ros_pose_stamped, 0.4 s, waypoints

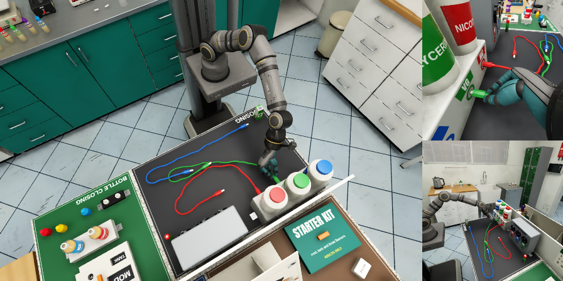R 673 -53 53, 65 16 -75, -8 -96 -28, 0, tips 12 30 105, 13 47 106, 5 36 62. Base. Camera 840 -330 899, -43 14 -89, 43 90 -6
pose: {position: {x: 0.6725, y: -0.0529, z: 0.0533}, orientation: {x: -0.930, y: 0.085, z: -0.336, w: 0.119}}
gripper: {position: 0.0000}
thumb: {thumb_x: 0.0119, thumb_y: 0.0295, thumb_z: 0.1052}
index: {index_x: 0.0134, index_y: 0.0466, index_z: 0.1063}
middle: {middle_x: 0.0051, middle_y: 0.0364, middle_z: 0.0623}
base: {forward: 0.0000, left: 0.0000, turn_left: 0.000}

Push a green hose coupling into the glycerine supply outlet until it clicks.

pose: {position: {x: 0.6826, y: -0.0456, z: 0.0531}, orientation: {x: -0.930, y: 0.084, z: -0.337, w: 0.120}}
gripper: {position: 0.0003}
thumb: {thumb_x: 0.0154, thumb_y: 0.0567, thumb_z: 0.0926}
index: {index_x: 0.0185, index_y: 0.0187, index_z: 0.0920}
middle: {middle_x: 0.0051, middle_y: 0.0364, middle_z: 0.0571}
base: {forward: -0.0001, left: 0.0000, turn_left: 0.000}
